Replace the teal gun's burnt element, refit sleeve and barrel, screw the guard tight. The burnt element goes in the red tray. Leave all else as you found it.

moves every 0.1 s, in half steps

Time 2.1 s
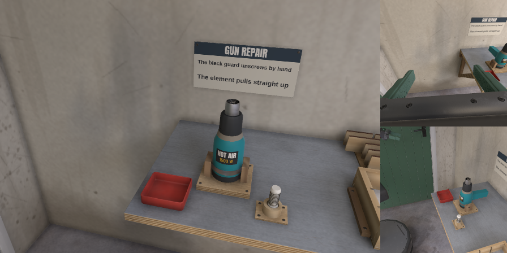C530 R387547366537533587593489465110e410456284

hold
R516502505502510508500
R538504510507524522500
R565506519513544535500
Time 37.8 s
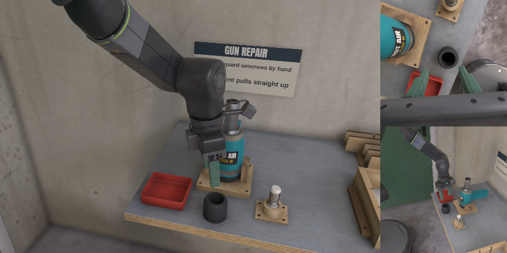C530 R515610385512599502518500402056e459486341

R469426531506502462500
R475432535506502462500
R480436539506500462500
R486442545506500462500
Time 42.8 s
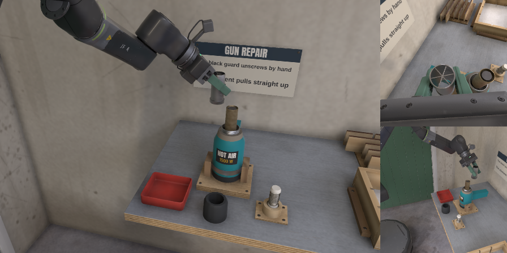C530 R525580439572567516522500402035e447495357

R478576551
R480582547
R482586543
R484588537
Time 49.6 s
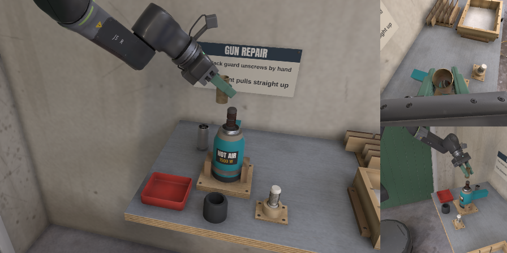C530 R525574422574567512516500401029e446485348

R421566537500492500500
R427574535500492500500
R435582531500492500500
R441588528500494500500
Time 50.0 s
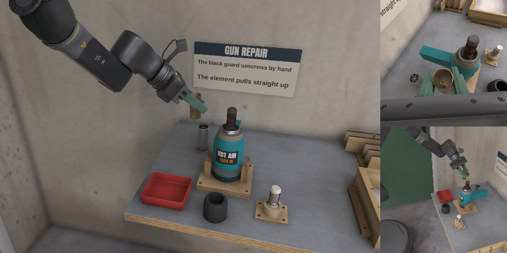C530 R510590430573566516522499402029e441492357

R449592524502494502500
R455594522502494502500
R467598513500494500500
R476602509
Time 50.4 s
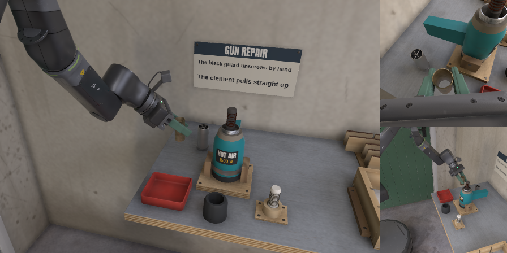C530 R501611435572567519526500403029e440504367

R486590505
R494572500
R498548498
R500530498
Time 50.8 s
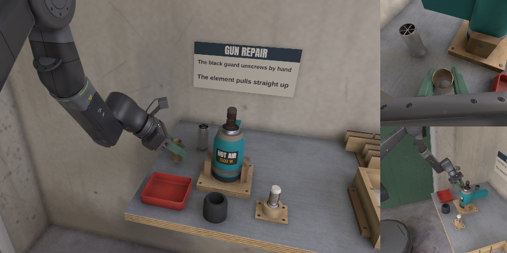C530 R499628435572567519526499403029e441515373

R498518498
R498510498
hold
hold
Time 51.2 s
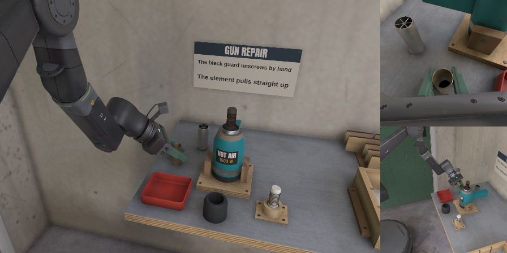C530 R499631435572567519526500403029e442517374

hold
hold
R498500498500500500521
hold
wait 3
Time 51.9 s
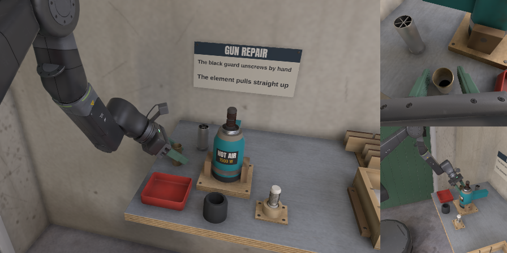C530 R499631435572567519526500403050e442517374

R500496498
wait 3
R498478498
R498454498
R498430498
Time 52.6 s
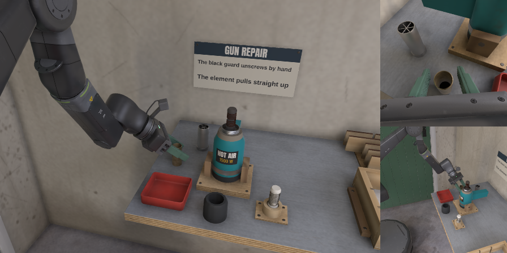C530 R499626435572567519526500403050e441514373

R500414496500500500494
R507406484500504500500
R515406469500508500500
R524412455500512500500
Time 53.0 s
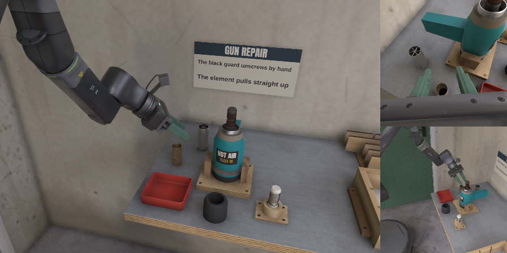C530 R501608432572567518524500403044e439501365

R530420445500516500500
R534422441500516500500
R536426440500516500500
R550438450500514500500
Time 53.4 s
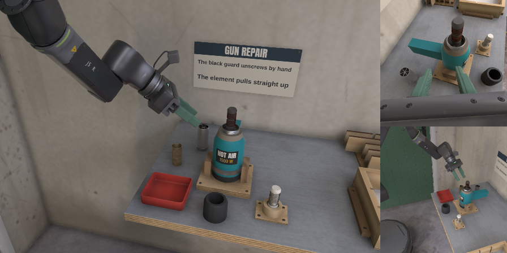C530 R508591420573567510513500401044e440489354

R567456463500512500500
R579482481
R582504497
R566512501
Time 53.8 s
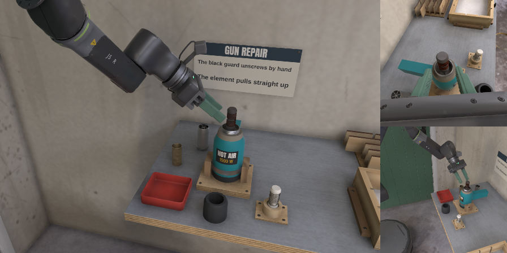C530 R522586416574567506507500400044e447489351

R542506502
R520500499
hold
R500498498
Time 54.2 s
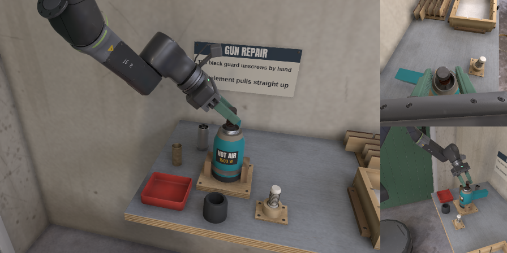C530 R530588416574567506508500400044e451491352

hold
hold
R498498498500502500468
hold
hold
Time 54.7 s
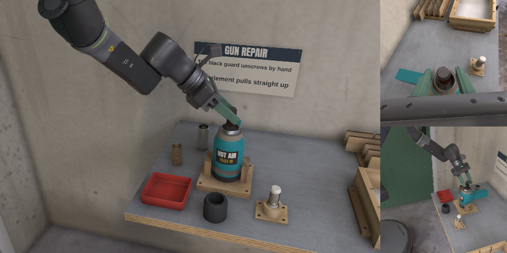C530 R530588417574567505507500400044e451491352

hold
hold
hold
hold
hold
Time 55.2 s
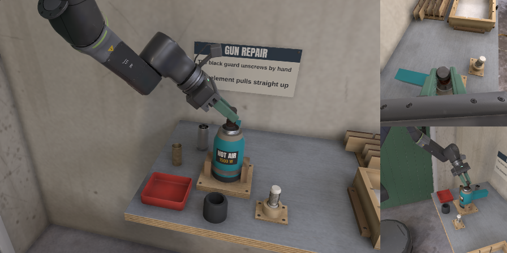C530 R530588416574567505507500400023e451491352

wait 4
R500492498
R500486498
R498480498
R498480498
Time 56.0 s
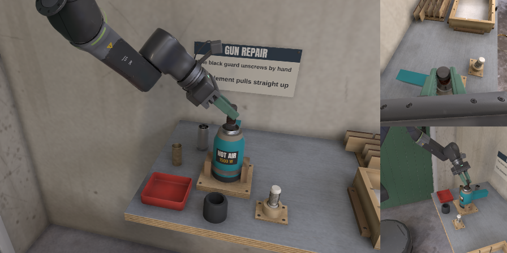C530 R530585416574567505507500400023e450490352

R498482498500498498500
R498480498
R498476498
R496472498504504500500
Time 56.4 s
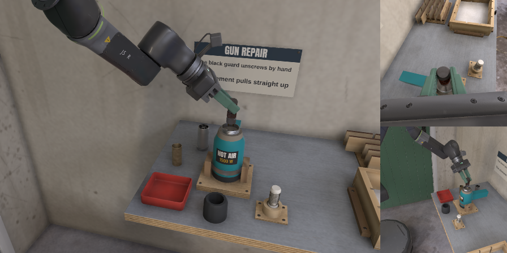C530 R530582417574567506508500400023e449489350

R484470493516516503500
R469474485532530505500
R457494480548544506500
R449514478558554508500
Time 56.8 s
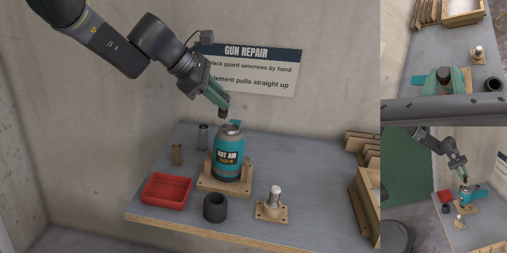C530 R523579414573568506482528406023e446484347

R449526478560560510500
R451530480560560510500
R453532480560560508500
R455534480562562507500
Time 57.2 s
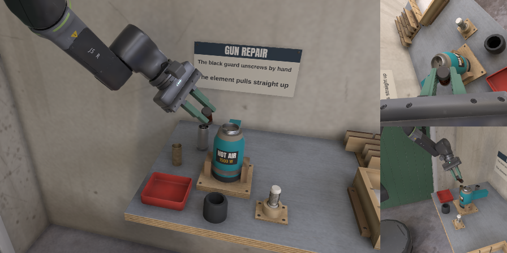C530 R513585410571570505444561444023e442483347

R457538482562562509500
R457540484560562510500
R459540482558562510500
R461542482558562508500
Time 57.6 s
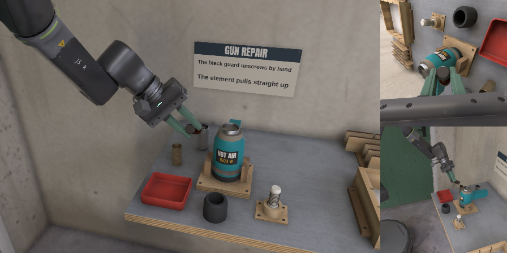C530 R505594406568573505427568504023e440484348

R461544484558564508500
R461546486558564510500
R463546484558564510500
R465548483558564508500
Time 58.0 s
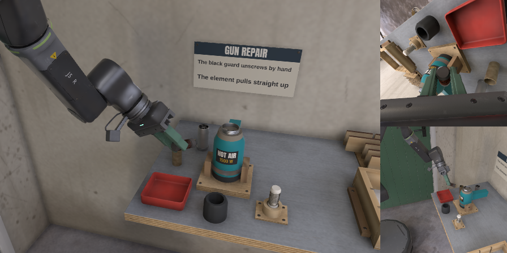C530 R498604404566575504437553557023e438486352

R465548485558566508500
R465550485556566508500
R467550485554564508500
R469552487550558508500
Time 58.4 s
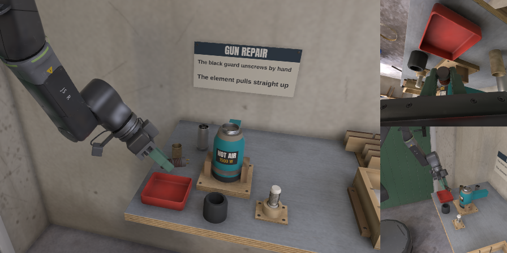C530 R490616401564577504478513597023e437491357

R480548491534540505500
R490542494518522503500
R496524496508510502500
hold
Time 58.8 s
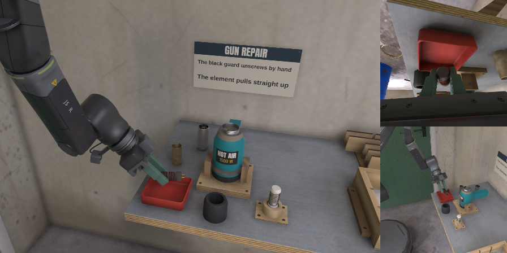C530 R488624400563577504493500600023e438496361

hold
hold
R498514500
R498530500
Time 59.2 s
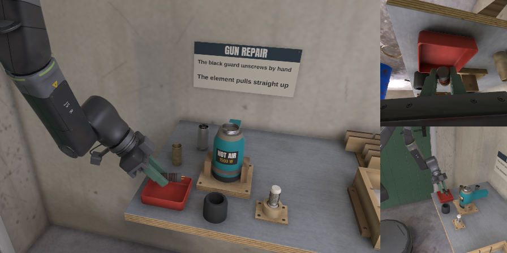C530 R488625400563577504494500600023e438497362

R498538500
R498534498
R498528498
R500518498
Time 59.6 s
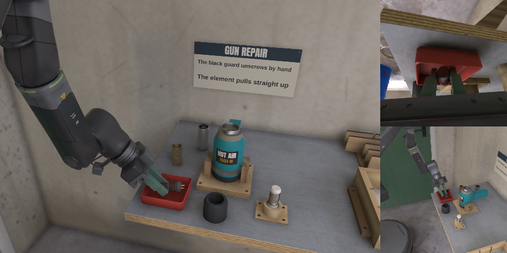C530 R488633400563577504493500600023e440503366

R500510498
hold
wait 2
R498498498500500500511
hold
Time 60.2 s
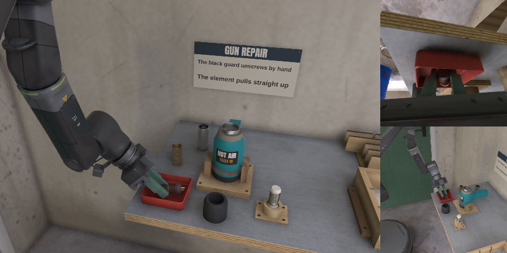C530 R488634400563578504493500600023e441504367

hold
hold
hold
hold
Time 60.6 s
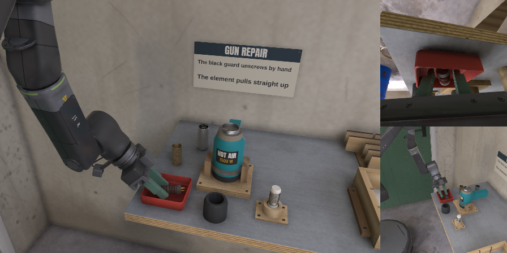C530 R488634400563577504493500600034e440504367

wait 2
R500474498500498500500
R500446498496492500510
R502422496480474497500
R508414496464454493500
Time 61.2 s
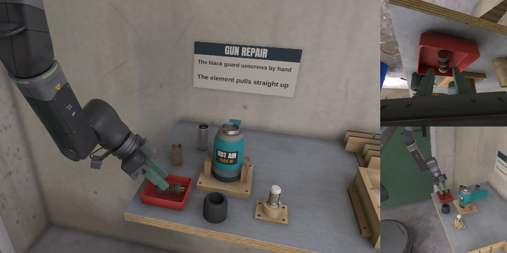C530 R488624400563577505484507599034e439496361

R522420493450440492500
R538434490442434490500
R554450488440430490500
R563460485440430490500
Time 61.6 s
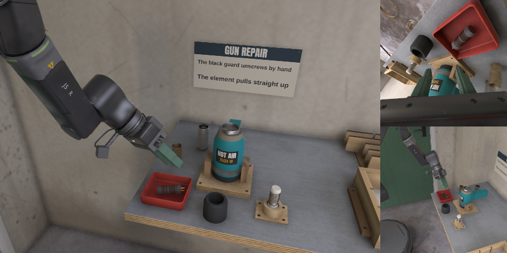C530 R496610398566575505444544570044e440488353

R573468483440430490500
R579476481438430491500
R585484478437432489500
R589488478437432489500
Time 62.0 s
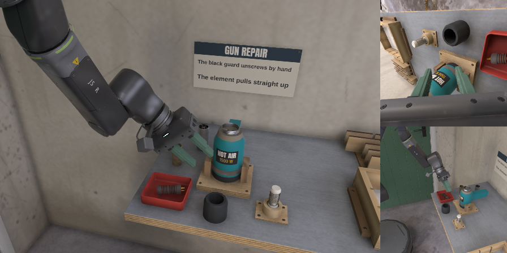C530 R513605395568573505427568509044e449486348

R595492478436432491500
R597496478436434491500
R595500478435434489500
R593500478433434489500
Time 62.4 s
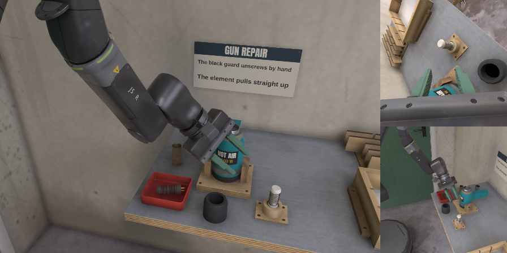C530 R534604390570571505444560443044e462489344

R589504478434434491500
R585508480434434491500
R577518481433436489500
R565530485437440489500
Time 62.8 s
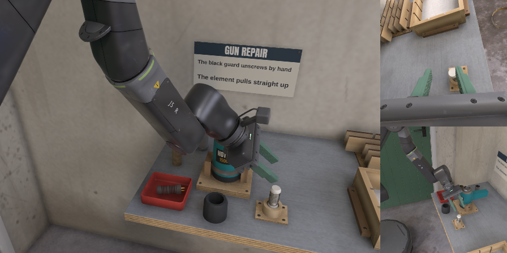C530 R551606387572569505480528406044e473495341

R540560490456458494500
R514582495476478497500
R500576498490490498500
R498552498
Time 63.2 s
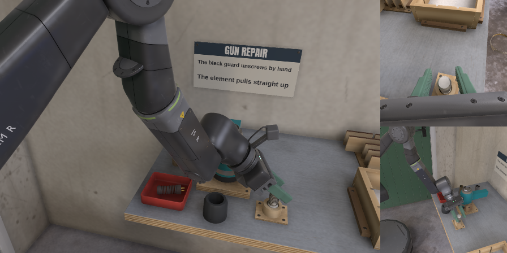C530 R558622385574567505507500400044e482507344

R498526498
R498510500
hold
R498498498
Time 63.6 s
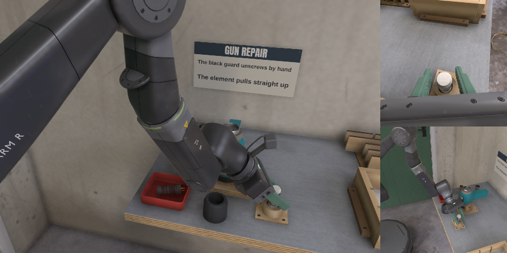C530 R558626385574567505507500400044e484510345

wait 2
R498498498
R498498496502500498468
hold
R498498498500500500500
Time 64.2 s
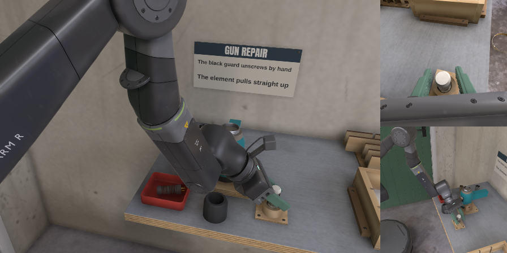C530 R558626385574567506507501400036e484510344

hold
hold
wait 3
R498486498
R498474498
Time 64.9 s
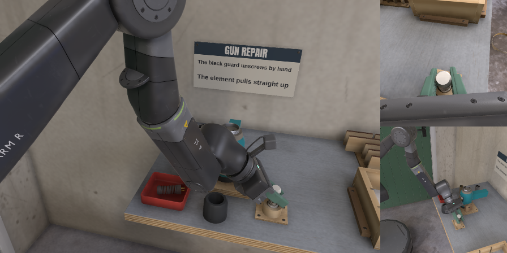C530 R558625385574567506507500400023e484509344

R498466498
R498464498
R498450500
R494434502
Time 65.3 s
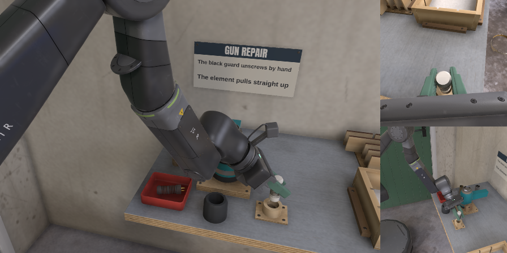C530 R558619385574567506508500400023e480503343

R488416510
R481406519
R473406531500502500500
R464414544
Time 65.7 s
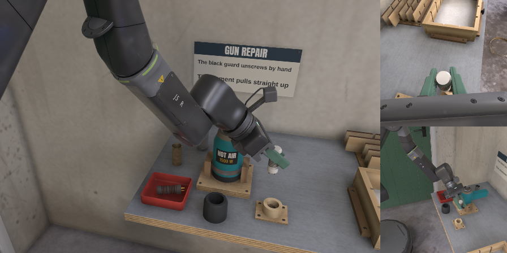C530 R554598389574567506507501400023e470492341

R454428556
R449440566
R443456572
R441466575
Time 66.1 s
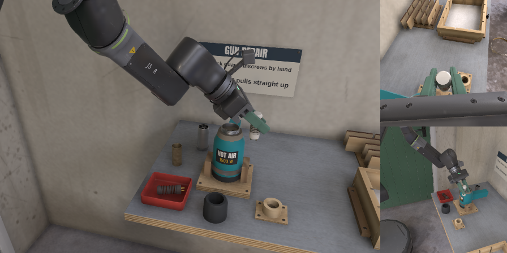C530 R544586403574567505507500400023e458488345

R445482568
R452494558
R470512537
R485524517
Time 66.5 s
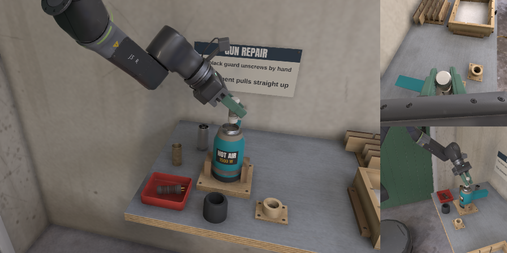C530 R534584415574567505507500400023e452491351

R496518502
R498508498
hold
hold
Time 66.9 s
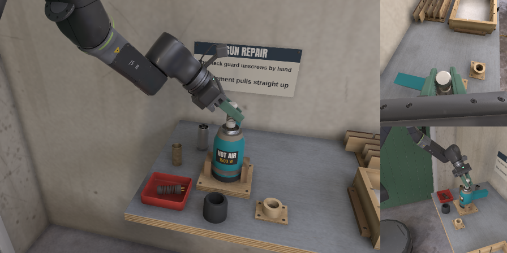C530 R534588417574567505507500400023e453492352

hold
R498500498
R500502498
R500504498
R498504498
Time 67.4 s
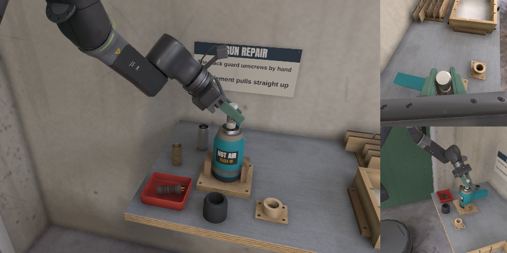C530 R534589417574567505507500400023e453493353

R498504498
R498504498
hold
hold
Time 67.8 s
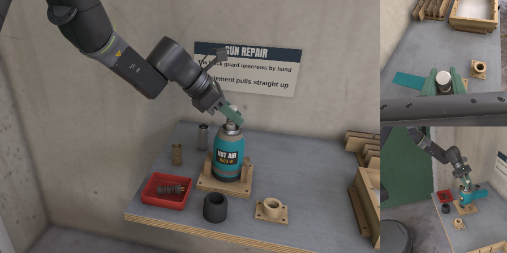C530 R534590417574567505507500400023e453493353

R498498498
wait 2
R498502498
R498508498
R500512498
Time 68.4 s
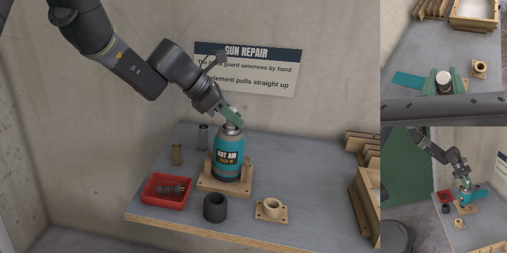C530 R534591417574567505507500400023e453494354

R498514498
hold
hold
hold
R498504498
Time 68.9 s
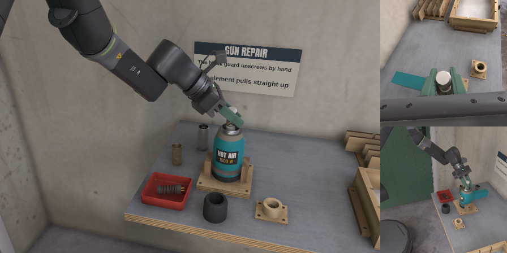C530 R534591417574567505507500400023e454494354

R498496498
hold
hold
R498496498500498500527
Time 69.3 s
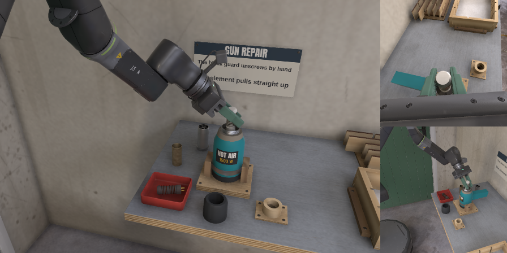C530 R534591417574567505507500400023e453494354

hold
R498496498500500500500
hold
hold
hold
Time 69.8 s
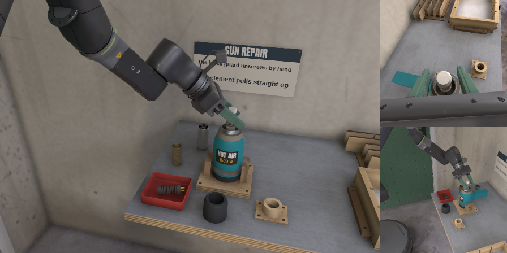C530 R534591417574567505507500400050e453494354

R480492495
R456490496
R430494503500498500500
R414506514500494500500
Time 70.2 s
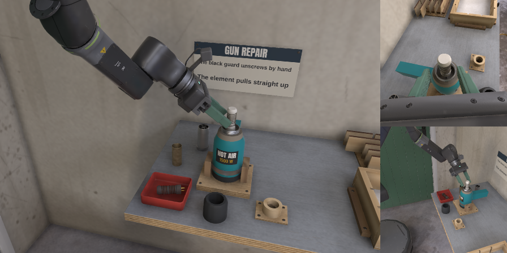C530 R523590417574567506508500400050e449491353

R417528529500490500500
R428546543500486500500
R436558551500486500500
R438560553500484500500
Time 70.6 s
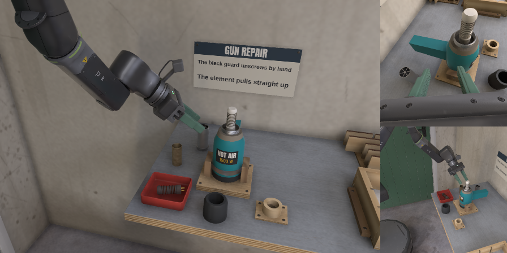C530 R508601427573567513518500402050e442495359

R442562550500484500500
R450562542500486500500
R467552525
R484538511502496502500
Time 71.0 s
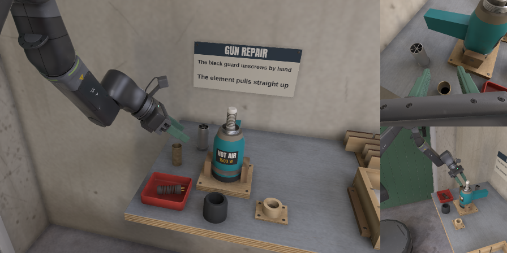C530 R499613435572567519526499403050e439504367

R496520502
R500508498
hold
hold
hold
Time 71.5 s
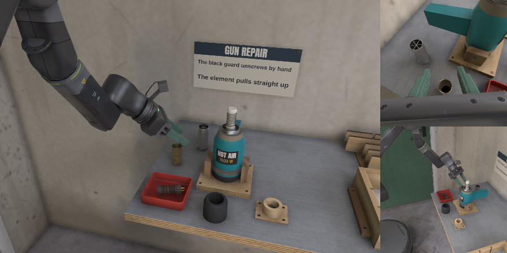C530 R499615435571567520526500404050e439506368

R498516498
R498536498
R500552498
R500556498
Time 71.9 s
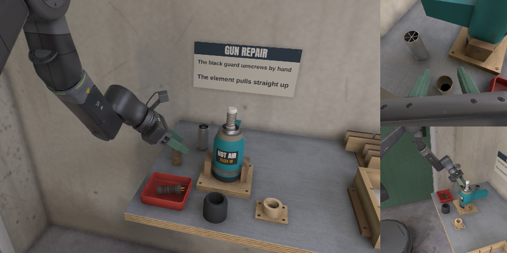C530 R499622435571567520526500404050e441511371

R498550498
R498536498
R498518498
hold
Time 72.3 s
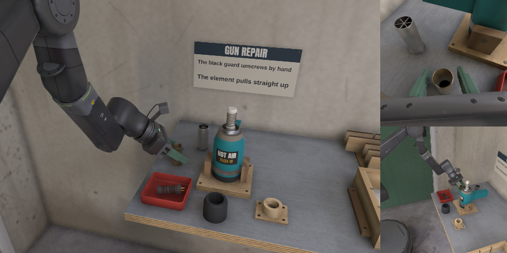C530 R499631435571567520526500404050e442517374

hold
R498498498500500500475
hold
hold
hold
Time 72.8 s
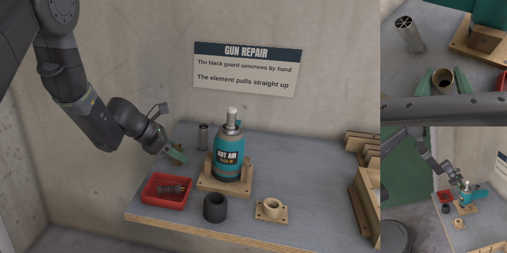C530 R499631435571567520526500404038e442517374

hold
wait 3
R500474496
R502446496500500498500
R508416494
